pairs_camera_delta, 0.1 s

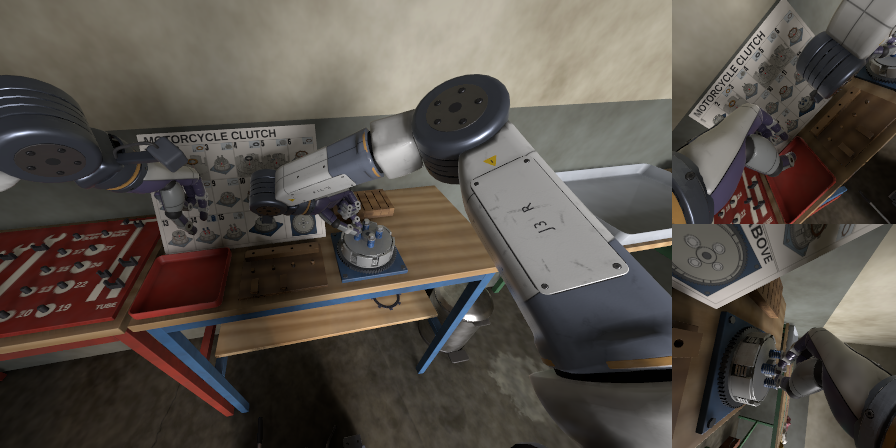R 48 7 561, 72 66 22, 41 -66 63, 4, tips 12 33 124, 16 57 125, 6 45 63, -10 43 56, -22 42 51. L -252 -6 424, 0 76 66, -9 65 -75, 11, tips 15 -28 124, 15 -66 126, 7 -43 74, -10 -40 66, -22 -39 59. Base. Camera 1306, 0 -76 -65

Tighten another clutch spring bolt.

R: position x=+1 y=+1 z=+0 rotation rx=-0.1 ry=+0.2 rz=+0.1 grip=+8 thumb thumb_x=+2 thumb_y=-6 thumb_z=+0 index index_x=-1 index_y=+8 index_z=+0 middle middle_x=+0 middle_y=-2 middle_z=+3 ring ring_x=+0 ring_y=-3 ring_z=+2 little little_x=+0 little_y=-1 little_z=+3 | L: position x=+0 y=+0 z=+0 grip=+1 thumb thumb_x=+0 thumb_y=+0 thumb_z=+0 index index_x=+0 index_y=+0 index_z=+0 middle middle_x=+0 middle_y=+0 middle_z=+0 ring ring_x=+0 ring_y=+0 ring_z=+0 little little_x=+1 little_y=+0 little_z=+0 | base forward=+0 left=+0 turn_left=+0.0
